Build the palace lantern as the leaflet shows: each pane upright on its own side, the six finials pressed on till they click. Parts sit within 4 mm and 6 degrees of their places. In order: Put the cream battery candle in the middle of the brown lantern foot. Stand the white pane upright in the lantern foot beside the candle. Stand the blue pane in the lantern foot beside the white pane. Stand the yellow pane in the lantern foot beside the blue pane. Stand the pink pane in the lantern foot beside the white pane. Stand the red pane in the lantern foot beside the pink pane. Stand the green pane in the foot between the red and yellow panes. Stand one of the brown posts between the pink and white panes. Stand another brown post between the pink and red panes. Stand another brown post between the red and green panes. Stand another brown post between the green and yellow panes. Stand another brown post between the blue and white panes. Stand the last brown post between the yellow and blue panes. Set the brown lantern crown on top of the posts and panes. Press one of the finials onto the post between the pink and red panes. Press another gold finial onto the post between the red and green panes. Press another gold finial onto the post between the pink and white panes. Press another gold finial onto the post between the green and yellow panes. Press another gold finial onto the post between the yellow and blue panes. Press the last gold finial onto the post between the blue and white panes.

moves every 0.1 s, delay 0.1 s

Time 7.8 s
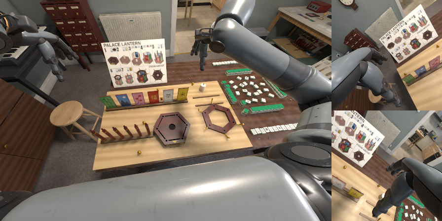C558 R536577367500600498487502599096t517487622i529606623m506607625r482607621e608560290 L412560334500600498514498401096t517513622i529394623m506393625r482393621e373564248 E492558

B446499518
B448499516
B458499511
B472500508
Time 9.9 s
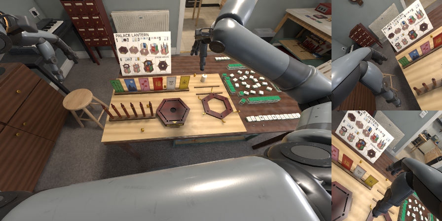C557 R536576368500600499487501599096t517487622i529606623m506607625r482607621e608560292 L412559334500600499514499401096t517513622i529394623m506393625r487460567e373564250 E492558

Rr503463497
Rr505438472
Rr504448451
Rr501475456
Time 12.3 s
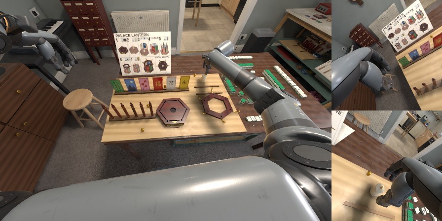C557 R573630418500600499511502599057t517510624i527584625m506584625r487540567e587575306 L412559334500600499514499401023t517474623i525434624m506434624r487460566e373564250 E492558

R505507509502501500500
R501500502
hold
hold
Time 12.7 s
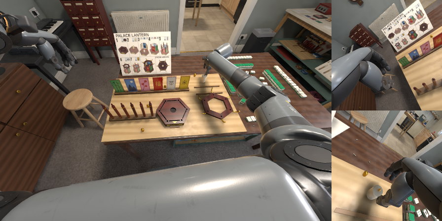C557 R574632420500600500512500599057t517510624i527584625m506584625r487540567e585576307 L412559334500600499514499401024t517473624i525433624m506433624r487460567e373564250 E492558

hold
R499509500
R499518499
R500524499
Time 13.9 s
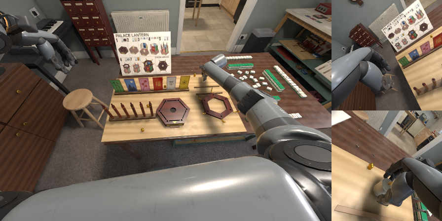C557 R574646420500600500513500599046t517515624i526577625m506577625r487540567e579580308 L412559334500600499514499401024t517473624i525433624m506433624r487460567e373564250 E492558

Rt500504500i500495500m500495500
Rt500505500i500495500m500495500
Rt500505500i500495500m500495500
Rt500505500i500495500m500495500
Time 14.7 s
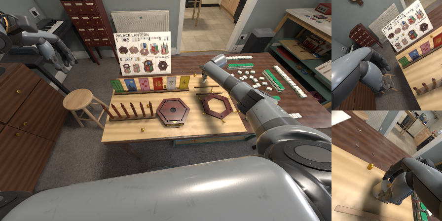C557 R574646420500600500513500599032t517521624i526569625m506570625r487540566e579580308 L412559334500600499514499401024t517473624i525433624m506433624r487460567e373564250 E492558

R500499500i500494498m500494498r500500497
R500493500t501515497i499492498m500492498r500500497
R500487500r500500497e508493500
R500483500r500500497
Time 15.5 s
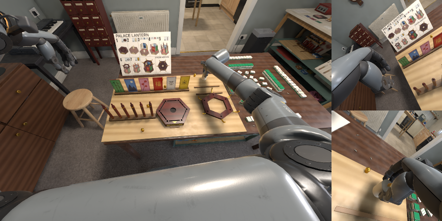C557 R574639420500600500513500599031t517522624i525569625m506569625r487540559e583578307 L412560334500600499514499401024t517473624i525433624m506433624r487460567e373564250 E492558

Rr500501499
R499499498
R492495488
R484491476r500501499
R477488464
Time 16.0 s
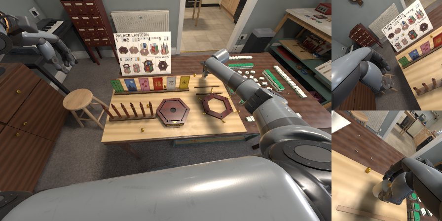C557 R572638416500600500513500599031t517522624i525569625m506569625r487541558e588579303 L412560334500600499514499401024t517473624i525433624m506433624r487460567e373564250 E492558

R473486458
R471485455
R470485455
R470485455
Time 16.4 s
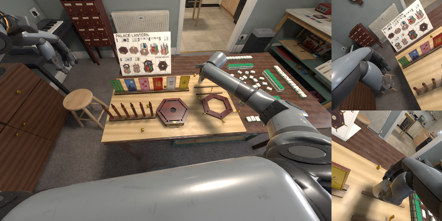C557 R560631399500600501513499599031t517522624i525569625m506569625r487542557e599581292 L412560334500600499514499401024t517473624i525433624m506433624r487460567e373564250 E492558

R470485456e514498486
R470485456
R470485456
R469486455
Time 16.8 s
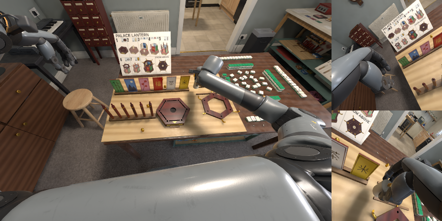C557 R547625380500600501513499599031t517522624i525569625m506569625r487542557e604581286 L412559334500600499514499401024t517473624i525433624m506433624r487460567e373564250 E492558

R467488456
R464493458
R462499460e491511503
R459504463e485514506
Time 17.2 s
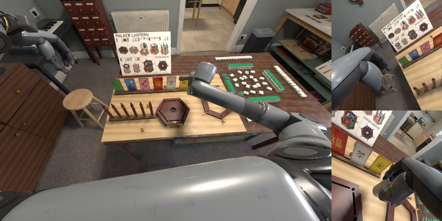C557 R532620362500600501513499599031t517522624i525569625m506569625r487542557e602585285 L412559334500600499514499401024t517473624i525433624m506433624r487460567e373564250 E492558

R458509467e479517508
R460515471
R465520476
R477523485
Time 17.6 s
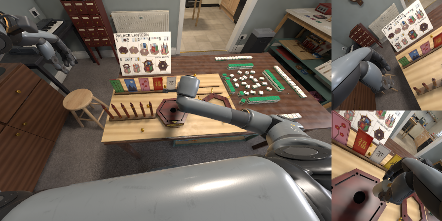C557 R515625349500600501513499599031t517522624i525569625m506569625r487542557e593593288 L412560334500600499514499401024t517473624i525433624m506433624r487460567e373564250 E492558

R490524493499499501500
R498517498
R500506499
hold
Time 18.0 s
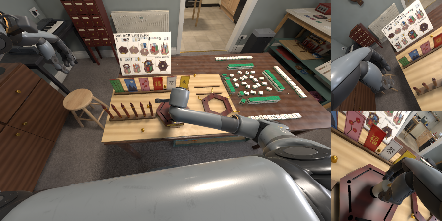C557 R510633346500600500512500599031t517522624i525569625m506569625r487542557e591595286 L412560334500600499514499401024t517473624i525433624m506433624r487460567e373564250 E492558

Rt503515497r500501499
R500500500
R499503501501501499500
R499505501
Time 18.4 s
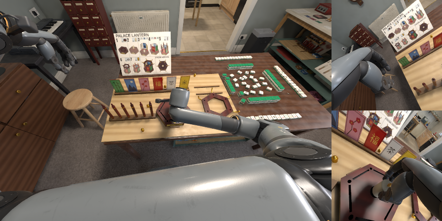C557 R510633346500600500512500599031t518522624i525569625m506569625r486543556e591596286 L412560334500600499514499401024t517473624i525433624m506433624r487460567e373564250 E492558

R499506500
R499506499
R500506500
R500506500
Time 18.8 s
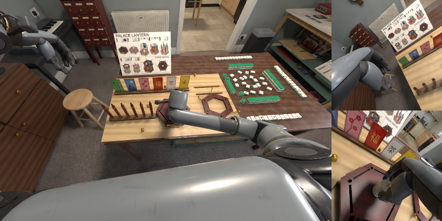C557 R510636346501600500513499599031t518522624i525569625m506569625r486543556e590596286 L412560334500600499514499401024t517473624i525433624m506433624r487460567e373564250 E492558

R500506500
R500505500
hold
hold
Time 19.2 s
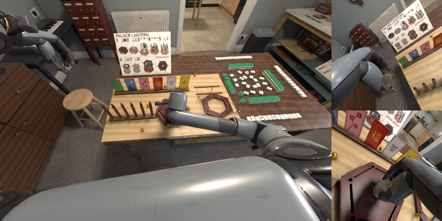C557 R510638346501600500513499599031t518522624i525569625m506569625r486543556e590597285 L412560334500600499514499401024t517473624i525433624m506433624r487460567e373564250 E492558

Rt500515497
hold
R500500500t500511498i500495499m500495499
R500502500t501504500i500498500m500498500
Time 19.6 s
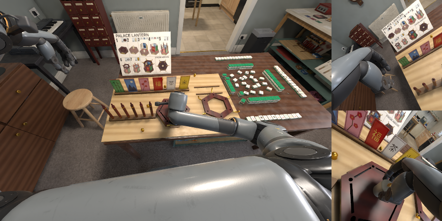C557 R510638346501600501513499599031t517522624i525569625m506569625r486543556e590597285 L412560334500600499514499401024t517473624i525433624m506433624r487460567e373564250 E492558

R500505500t501499500i500501500m500501500
Rt501499500i500501500
R500499500t501499500i500502500m500502500e502497503
R500486500t500498500i500502500m500502500
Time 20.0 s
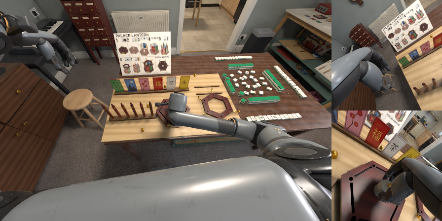C557 R510640346501600500513499599034t518520624i526570625m506571625r486543556e590597285 L412560334500600499514499401024t517473624i525433624m506433624r487460567e373564250 E492558

R500473501t500495500i501506500m500506500r500499502
R500462504500499500500t499491500i501511500m500510500r500499505
R500457510500498500500t499506500i500495500m500495500r500498510
R499459520500497500500t499508499i499494499m500494499
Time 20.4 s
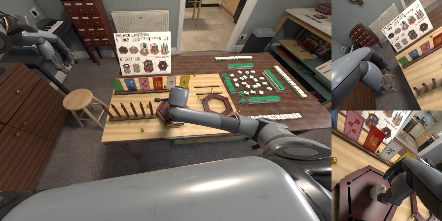C557 R510627347500600501512499599048t518514624i526578625m506578625r487542560e590593290 L412559334500600499514499401024t517473624i525433624m506433624r487460567e373564250 E492558

R498467530500495500500r500499505e495483521
R498481540500494500500t500507500i500495500m500495500
R498493547500495500500t500504500
R497499550500495500500t500504500
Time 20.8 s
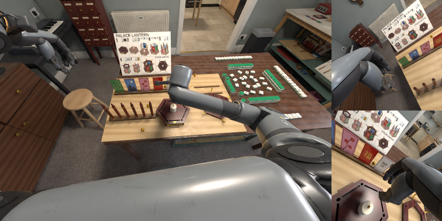C557 R509616362500600500505500600028t517525624i525569625m506569625r487540566e587587298 L412559334500600499514499401024t517473624i525433624m506433624r487460567e373564250 E492558

R497500550500495500500t500504499m500498499
R497500550501495500500t500501500m500499500
R497499549501495501500e484486518
R498500543501496501500
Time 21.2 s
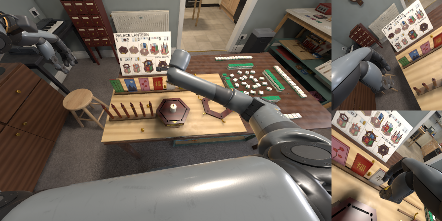C557 R508616383501600500497500600022t517528623i525567625m506566625r487540566e580582306 L412559334500600499514499401024t517473624i525433624m506433624r487460567e373564250 E492558

R499500534501497500500
R499501519501498500500
hold
hold
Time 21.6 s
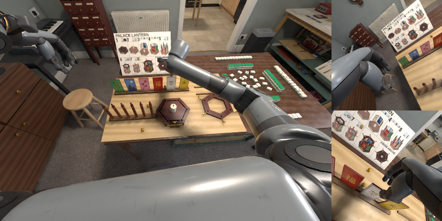C557 R508616395500600500493500600023t517527624i525567625m506566625r487540566e576580309 L412560334500600499514499401024t517473624i525433624m506433624r487460567e373564250 E492558

hold
R501500500
hold
R501501500
R501501500
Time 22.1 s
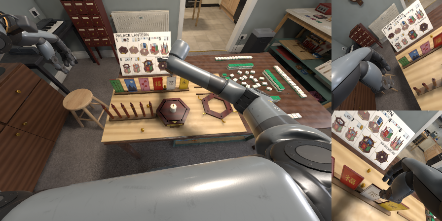C557 R508616395500600500493500600023t517527624i525567625m506566625r487540566e576580309 L412559334500600499514499401024t517473624i525433624m506433624r487460567e373564250 E492558

hold
hold
hold
R500508501
R501516502500499500500
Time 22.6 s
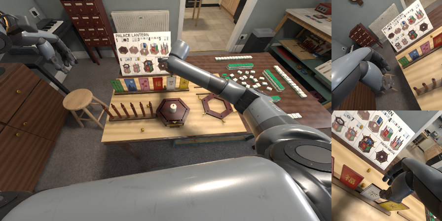C557 R508616395500600501493499600023t517527624i525567625m506566625r487540566e576580309 L412559334500600499514499401024t517473624i525433624m506433624r487460567e373564250 E492558

R501522502
R501523501
R500520500
R500515500t500503500i500497500m500496500
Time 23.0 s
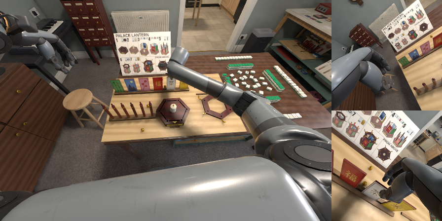C557 R508625396500600500492500600023t517527624i525567625m506566625r487540566e575584307 L412559334500600499514499401024t517473624i525433624m506433624r487460567e373564250 E492558

R500509500t500505500i499495500m500494500
R500505500t500505500i499494500m500494500
Rt500505500i499494500m500494500
Rt500505500i499494500m500494500
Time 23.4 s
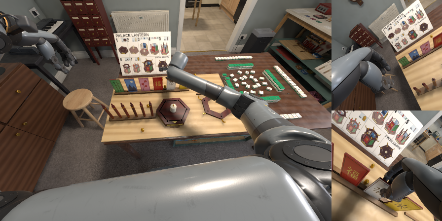C557 R508629396500600500492500600012t517532624i525561625m506560625r487540566e575585307 L412559334500600499514499401024t517473624i525433624m506433624r487460567e373564250 E492558

Rt500505500i499494500m500494500
Rt500505500i499494500m500494500
Rt500503500i500495500m500498500
Rt501512495i500494497m500494496r500500499
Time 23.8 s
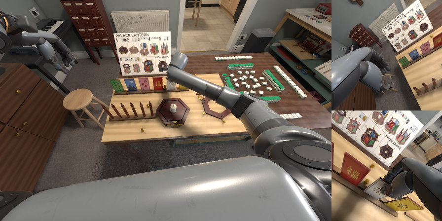C557 R508629396500600500492500600002t517536624i524555626m506554626r487540566e575585307 L412559334500600499514499401024t517473624i525433624m506433624r487460567e373564250 E492558

Rt503525489i499489494m500489493r500500497
Rt505533483i499484492m500484490
Rm500485491r500500497
R500499500t505531485m500484491r500500497
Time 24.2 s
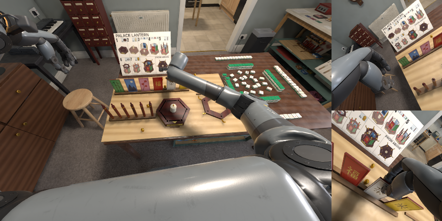C557 R508629396500600500492500600000t517538623i524554624m506554624r487540564e575585307 L412559334500600499514499401024t517473624i525433624m506433624r487460567e373564250 E492558

R500493500t505530485r500500497
R500487500r500500497
R500482499
R501482499r500501497
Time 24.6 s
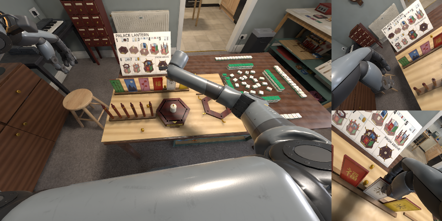C557 R508625396500600501492499600000t517539623i524554625m506553624r487540560e575583307 L412559334500600499514499401024t517473624i525433624m506433624r487460567e373564250 E492558

R500488500
R500496500
Ri499483492r500501499
hold
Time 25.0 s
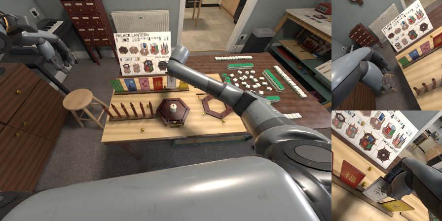C557 R508621396500600500492500600000t517539623i524554625m506553624r487542557e575582308 L412559334500600499514499401024t517473624i525433624m506433624r487460567e373564250 E492558

R499499498500499500500
R496497489500492501500
R493494478499483502500e519497493
R491490468499476502500e525495491
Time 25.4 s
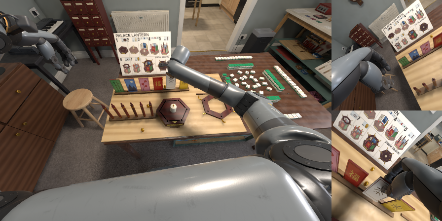C557 R507620391499600500480500598000t517539623i524554625m506553624r487542557e579582306 L412560334500600499514499401024t517473624i525433624m506433624r487460567e373564250 E492558

R488488463500472503500e526494489
R487488460500470503500
R487488460499469503500
R486488460499469503500
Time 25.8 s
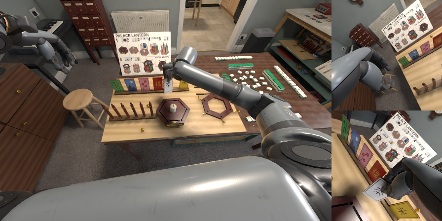C557 R501615375495600499441498581000t517539623i524554625m506553624r487542557e589579302 L412560334500600499514499401024t517473624i525433624m506433624r487460567e373564250 E492558

R486488461499469503500
R487491462499470503500
R488495465499472503500
R491507475499480502500
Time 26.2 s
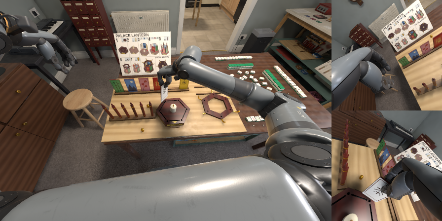C557 R495612359492600495412495548000t517539623i524554625m506553624r487542557e594576300 L412560334500600499514499401024t517473624i525433624m506433624r487460567e373564250 E492558

R496516487499489501500
R499514495
hold
hold
